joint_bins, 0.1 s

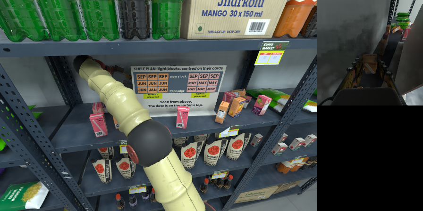R joints -32 35 2 44 -61 101 86, 725 158 117, 36 -78 -50, -91 -42 0, 45. Torso joints 33. Base. Head -10 32. Camera 67 180 396, 83 -15 -53, -17 -98 0

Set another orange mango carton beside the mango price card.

125 124 130 132 124 123 127 69 128 128 128 128 128 128
